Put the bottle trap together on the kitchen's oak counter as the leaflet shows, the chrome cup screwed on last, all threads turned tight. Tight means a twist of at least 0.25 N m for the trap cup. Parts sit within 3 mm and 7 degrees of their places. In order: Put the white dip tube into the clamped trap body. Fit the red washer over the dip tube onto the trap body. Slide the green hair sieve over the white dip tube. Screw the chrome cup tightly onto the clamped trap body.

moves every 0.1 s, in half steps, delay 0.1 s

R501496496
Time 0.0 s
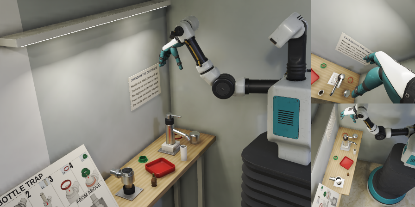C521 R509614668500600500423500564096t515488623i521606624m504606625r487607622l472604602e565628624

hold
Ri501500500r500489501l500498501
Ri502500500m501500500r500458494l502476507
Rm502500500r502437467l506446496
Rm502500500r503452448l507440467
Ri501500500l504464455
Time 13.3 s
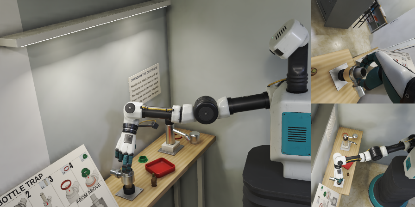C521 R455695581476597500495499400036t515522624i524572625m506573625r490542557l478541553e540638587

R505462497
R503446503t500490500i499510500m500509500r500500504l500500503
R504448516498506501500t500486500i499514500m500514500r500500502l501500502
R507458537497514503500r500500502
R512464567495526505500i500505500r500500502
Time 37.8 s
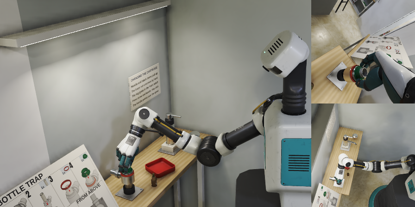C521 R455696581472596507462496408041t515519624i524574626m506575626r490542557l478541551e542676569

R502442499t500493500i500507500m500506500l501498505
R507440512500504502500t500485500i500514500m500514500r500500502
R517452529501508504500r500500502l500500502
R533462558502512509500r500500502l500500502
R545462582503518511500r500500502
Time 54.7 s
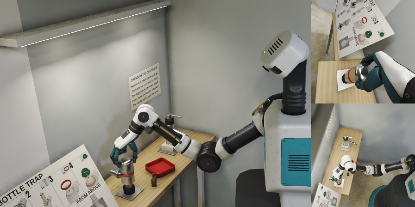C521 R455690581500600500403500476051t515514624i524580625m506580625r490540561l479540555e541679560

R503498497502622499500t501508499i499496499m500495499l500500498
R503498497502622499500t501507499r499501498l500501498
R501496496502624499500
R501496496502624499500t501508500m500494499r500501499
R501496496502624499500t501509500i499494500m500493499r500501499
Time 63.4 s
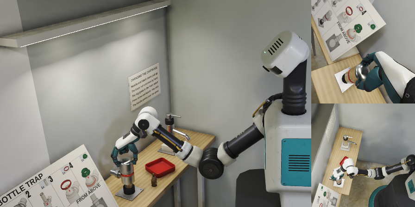C521 R455690581500600499400500508052t514514624i524581625m507581626r490540560l479539555e541681555

R501496496502622499500t502508499l500501498
R501496496500622498500i499496500
R501498496500622498500t500509499r500501499l500501499
R500498498502624500500t500510499i499495499l500501499
R500496498502620499500r500501499
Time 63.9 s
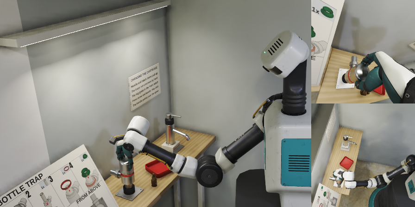C521 R455690581500600499453501588052t515513624i524581626m506580625r490541557l479540552e536678537

R500496498502614500500r499501499l500501499
R500496498500604500500t501508499i500496500
R502496499500580500500t501503500i500498500m500498500r500500501
R502496499500556500500t501499500i500501500m500501500r501499501l500499501
R502496499502518500500t501497500i500503500m500503500
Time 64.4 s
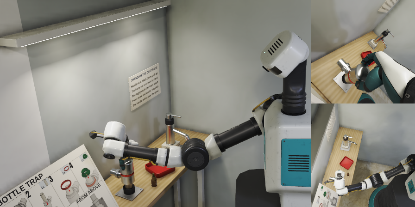C521 R455690581500600500533500595053t514513624i524581625m506581625r490542557l478542551e524660538

R502496499500480500500t501496500i500504500m500504500
R503498497500442500500
R503496497500414500500r500500501l501500501
R503496497500396500500r499500503
R502496499500386500500r499499503l501499505
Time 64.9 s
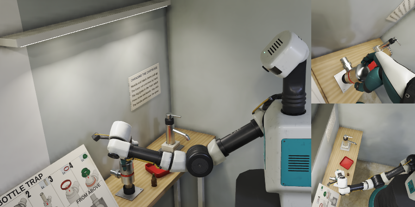C521 R455690581500600500500500600061t515509624i524585625m506585625r491541558l478541553e527666537

R502496499500380500500
R502498499502376500500r500498504l500500503
R502496500502376500500l500500502
R502496499502376500500r500500502l500500502
R502496499500378500500r500500502
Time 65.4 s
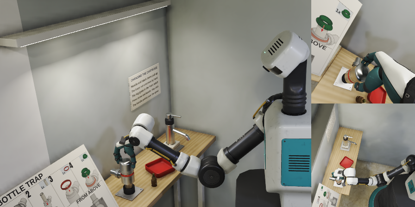C521 R455690581500600500417500555062t515508624i524585625m506585625r490539564l479540558e539680540

R502496499500378500500
R500496498498376500500r500501502l500499501
R500496498498376500500
R502496499498382500500
R502496499498392500500t500504500i500496500m501496500
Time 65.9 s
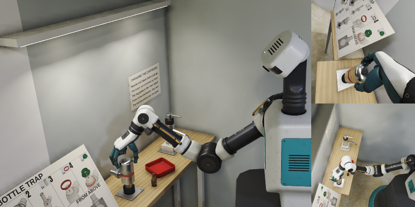C521 R455691581500600501408500460062t515508624i524585625m506585625r490540566l478539560e540678561

R502494499498414500500t500506500i500495500m501495500
R503494497498438500500i500495500m500495500
R502496499500464500500t500506500m500498499r500500499
R502496499t500515498i499493499m500494498r500500497l501501498
Rt501523497i499489499m500490498
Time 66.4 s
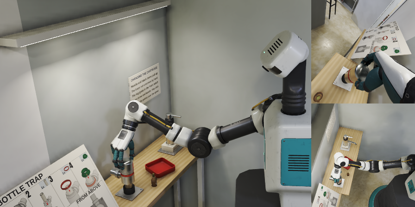C521 R455690581500600500444500417053t516513624i524581625m506581625r490540566l478539560e533665569

Rt500519497i499490499m500491498r500500497l501501497
Rm500490498r500500497
R503496497500506500500t500513498i499492499m500493499r500500497l500500498
R503496497500522500500t500511499i499493500r500500497l500500498
R502496499500546500500t500510499i499494500m500494499l500500498
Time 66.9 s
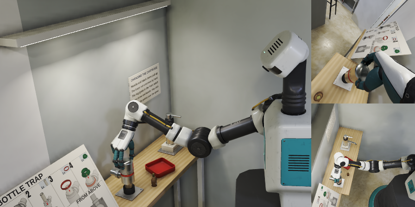C521 R455690581500600500442500418051t515514624i524581625m506580625r490540561l479540555e533665569

R502496499500574500500t500509499r500501497l500501498
R502496499500596500500l500501498
R503498497500612500500m500495499r500501498l500501498
R503498497500620500500t501508499r500501498l500501498
R503496497502622500500
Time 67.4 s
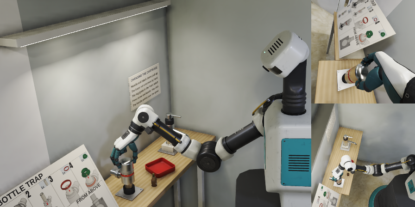C521 R455690581500600500403500475052t515514624i524581626m506581625r490541557l478541552e540678562

R500496498502622500500r500501499
R500496498502622499500t501509499m500494499r499502499
R503496497500622498500t501510499
R503496497500622498500
R501496496502622499500m500495499
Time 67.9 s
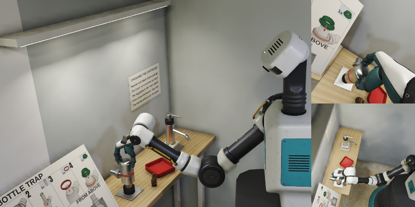C521 R455690581500600499426500568052t515513624i524580626m506580625r490543556l478542551e539681541

R501496496502624499500
R500496498502620500500
R500496498502612500500
R500496498500598500500t501506500i500497500m500497500
R502496499500574500500t501501500i500499500m500499500
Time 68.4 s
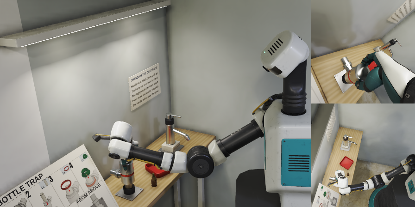C521 R455691581500600500513500599052t514513624i524580626m506580625r490543556l478542551e528667536

R502496499500544500500t501498500i500502500m500501500
R502496499500504500500t501497500i500504500m500504500
R502496499500468500500t501497500i500504500m500504500
R503498497500434500500
R503496497500410500500r500498504l501498502
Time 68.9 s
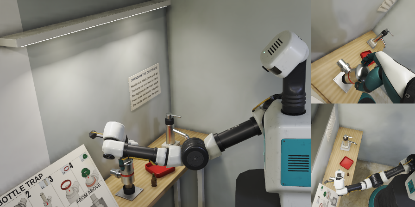C521 R455690581500600500525500597060t515510624i524584626m506584625r490543556l478542551e524659538

R503496497500392500500l500499503
R502496499500382500500r500498507l501498506
R504498499500378500500r500500504
R504496501502378500500r500500503l500500503
R502496500502378500500r500500502l500500502
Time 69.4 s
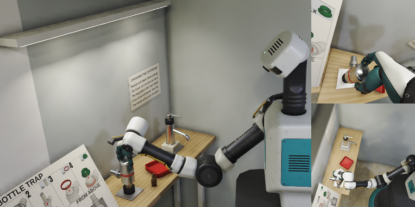C521 R455691581500600499440501580061t515509624i524585626m506585625r490541563l479539557e536677537

R500496498502376500500r500500502
R500496498500378500500r500500502
R502496499498378500500l501500501
R502496499498376500500r500499501
R502496499498378500500
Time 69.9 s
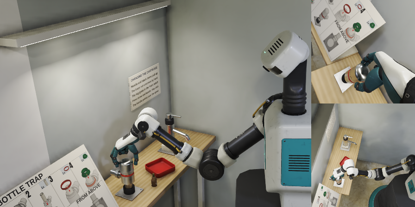C521 R455691581500600501400500492061t515509624i524585626m506585625r490541565l479539559e541681553

R502496499498386500500
R500494498498398500500t500506500i500494500m500493500
R500494498498422500500i500490500m500490500
R503496497500446500500t500505500i500495500m500495500
R504496499500472500500t500508499m500498499
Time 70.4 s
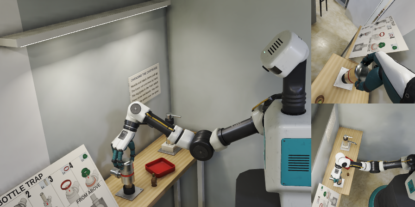C521 R455690581500600500437500422053t516512624i524580626m506579626r490540566l479539559e535668568

Rt501523497i499491499m500492498r500500498l500500498
Rt502535492i498483497m500484495r500500497
Rt503536490i498481496m500482494r500500497l501500497
Rt503537490i498478496m500479494r500500497
R503496497500510500500r500500497l501501498
